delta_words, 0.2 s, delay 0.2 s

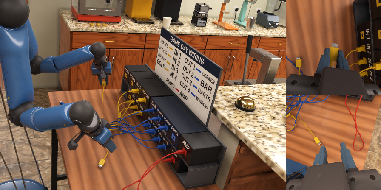R -32 669 914, 38 81 45, 74 2 -67, 34. L -109 695 1500, 15 90 40, 98 -18 3, 20. Base. Camera 1662, 6 44 89, 99 -14 0

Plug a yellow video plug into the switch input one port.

R right 0 L right 24 up 2 away 18 tipaway 1 cw 17 tipleft 2 close 20 B500500500
